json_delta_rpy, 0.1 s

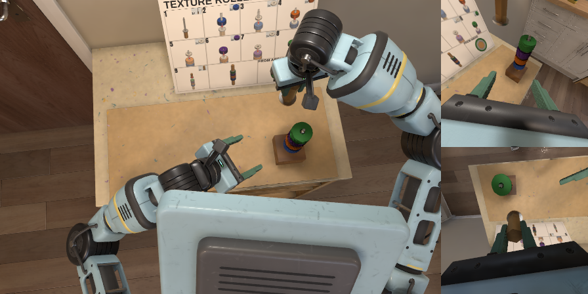R 558 -246 305, 0 -1 -100, 6 100 -1, 25. L 465 -111 218, 18 -80 -57, -98 -22 -1, 75. Base. Camera 312 7 1030, 23 -7 -97, -33 -95 0

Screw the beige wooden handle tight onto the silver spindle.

{"right": {"position": {"x": -13.4, "y": -1.8, "z": -2.9}, "rotation": {"roll": 0.1, "pitch": 0.0, "yaw": 3.8}, "grip": 0.00}}
